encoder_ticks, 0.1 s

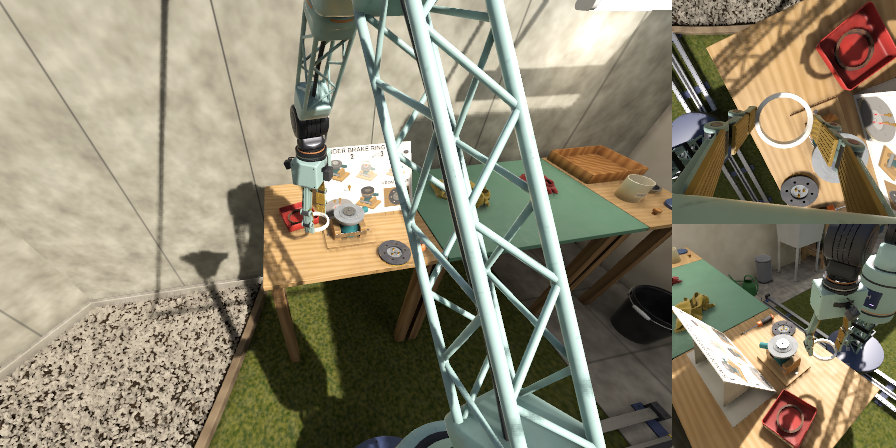R joints -10 37 106 0 37 -49, 764 134 175, 0 0 -100, 86 -51 0, 91. Torso joints 162. Base. Camera 62 194 778, 73 -14 -67, -19 -98 0
1931,2468,3255,2052,2467,1487,91,162,0,0,2048

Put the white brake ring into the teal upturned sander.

1973,2479,3225,2043,2488,1475,82,162,0,0,2048
